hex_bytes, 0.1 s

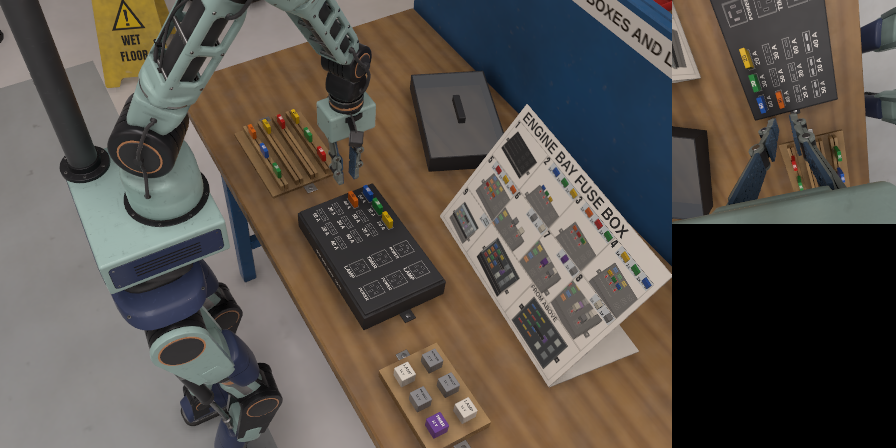R 14 1045 980, 0 100 0, -89 0 -46, 22. Base. Camera 1156, 0 78 63, 100 1 0

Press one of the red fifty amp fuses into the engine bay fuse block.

6FA7F27F7800800800D72800800800
